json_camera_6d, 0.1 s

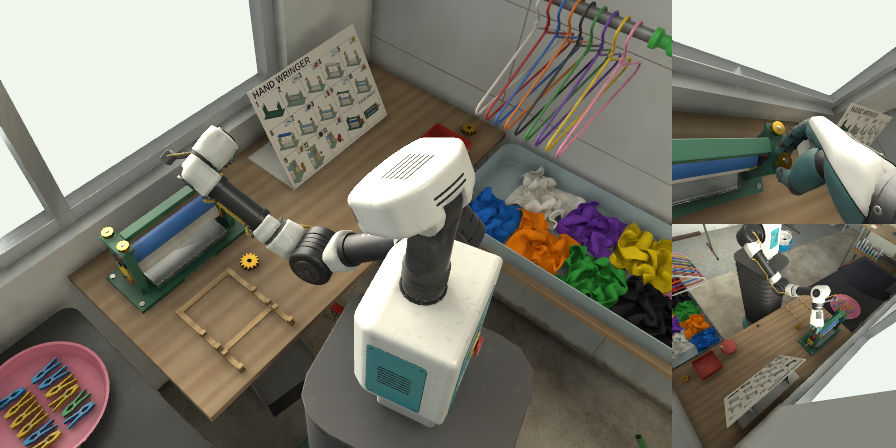R -291 -114 1443, -2 63 78, -24 -76 61, 16, tips 9 31 123, 23 59 125, 6 67 125, -10 41 57, -21 41 52. Base. Camera 1255, 0 -62 -78
{"arm": {"position": [-0.291, -0.114, 1.443], "rotation": [-0.972, 0.172, -0.162, -0.235, -0.760, 0.606], "gripper": 0.016, "thumb": [0.009, 0.031, 0.123], "index": [0.023, 0.059, 0.125], "middle": [0.006, 0.067, 0.125], "ring": [-0.010, 0.041, 0.057], "little": [-0.021, 0.041, 0.052]}, "base": [0.000, 0.000, 0.000]}

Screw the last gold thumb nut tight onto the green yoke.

{"arm": {"position": [-0.290, -0.115, 1.445], "rotation": [-0.980, -0.166, 0.109, 0.198, -0.766, 0.612], "gripper": 0.000, "thumb": [0.021, 0.062, 0.110], "index": [0.021, 0.046, 0.120], "middle": [0.005, 0.048, 0.117], "ring": [-0.011, 0.042, 0.056], "little": [-0.021, 0.042, 0.051]}, "base": [0.000, 0.000, 0.000]}
